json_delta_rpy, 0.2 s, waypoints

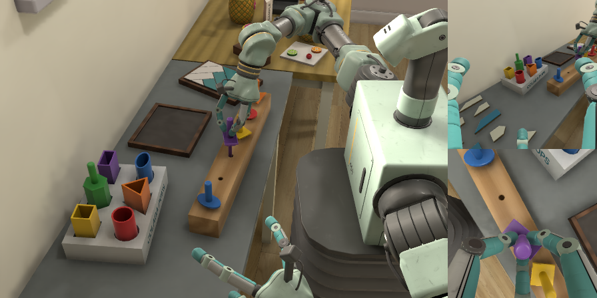R 372 -282 155, 27 30 -91, 33 -92 -20, 14, tips 0 -15 146, 13 7 146, -13 8 146. L 343 261 302, 63 -77 -14, -69 -63 35, 142, tips 0 82 147, 71 -41 147, -71 -41 147. Base. Camera 332 760 943, 4 -77 -64, -100 -4 -2

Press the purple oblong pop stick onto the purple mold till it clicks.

{"right": {"position": {"x": 19.2, "y": 6.4, "z": 37.8}, "rotation": {"roll": -0.5, "pitch": 0.0, "yaw": -0.7}, "grip": 0.00, "thumb": {"thumb_x": 0.0, "thumb_y": 9.0, "thumb_z": -3.8}, "index": {"index_x": -10.6, "index_y": -5.4, "index_z": -5.9}, "middle": {"middle_x": 10.0, "middle_y": -7.0, "middle_z": -6.0}}, "left": {"position": {"x": 0.0, "y": 0.1, "z": -0.3}}, "base": {"forward": -0.2, "left": 0.0, "turn_left": 0.0}}
